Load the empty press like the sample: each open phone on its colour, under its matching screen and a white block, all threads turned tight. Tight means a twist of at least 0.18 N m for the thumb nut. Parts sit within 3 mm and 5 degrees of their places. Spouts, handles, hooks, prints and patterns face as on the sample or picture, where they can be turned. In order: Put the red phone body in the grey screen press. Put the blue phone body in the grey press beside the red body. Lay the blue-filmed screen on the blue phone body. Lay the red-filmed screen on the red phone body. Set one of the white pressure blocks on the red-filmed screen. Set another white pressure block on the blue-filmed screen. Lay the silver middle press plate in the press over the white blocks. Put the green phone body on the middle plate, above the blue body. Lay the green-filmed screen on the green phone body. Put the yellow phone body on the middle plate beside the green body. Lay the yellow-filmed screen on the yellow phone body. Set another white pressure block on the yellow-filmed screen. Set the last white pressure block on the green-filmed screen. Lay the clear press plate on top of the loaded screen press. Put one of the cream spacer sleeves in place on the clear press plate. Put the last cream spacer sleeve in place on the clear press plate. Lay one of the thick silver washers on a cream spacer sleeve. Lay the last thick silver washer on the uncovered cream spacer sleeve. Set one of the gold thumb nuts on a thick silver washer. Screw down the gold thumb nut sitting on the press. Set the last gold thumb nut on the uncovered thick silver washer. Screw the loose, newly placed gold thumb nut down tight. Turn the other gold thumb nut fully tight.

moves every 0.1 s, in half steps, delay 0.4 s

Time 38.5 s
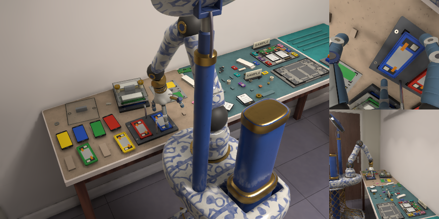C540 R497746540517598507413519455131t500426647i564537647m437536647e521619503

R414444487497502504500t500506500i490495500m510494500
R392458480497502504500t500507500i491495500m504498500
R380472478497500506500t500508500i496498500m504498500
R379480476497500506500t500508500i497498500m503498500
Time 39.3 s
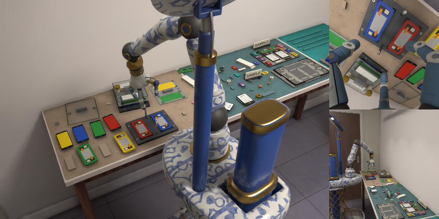C540 R465722534513599504412514455091t500444647i545527647m455526647e518618497

R375514478499500507500t500503499
R377520477499500507500
R381530477498500508500m499500500
R385540480498500508500
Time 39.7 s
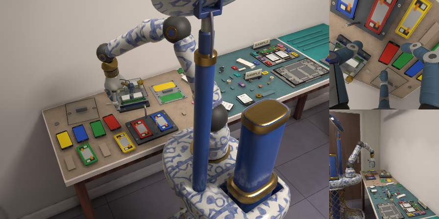C540 R438722529509600502411509456083t500446647i541524647m459524647e503627505

R390552481499500507500
R396566483499500507500
R420578486499502507500
R442586490
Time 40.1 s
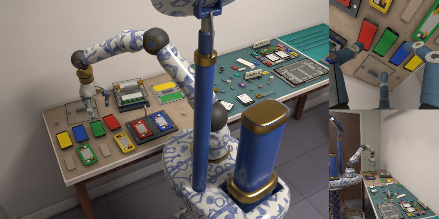C540 R412728524505600501410505456084t500450646i543525647m457525647e484641508

R469568496
R487546500
R498524501
hold
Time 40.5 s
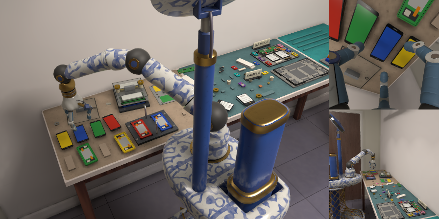C540 R393744520502600499410502457084t500450646i543525647m456525647e469661507

R501500502501500502500
hold
hold
R500510500
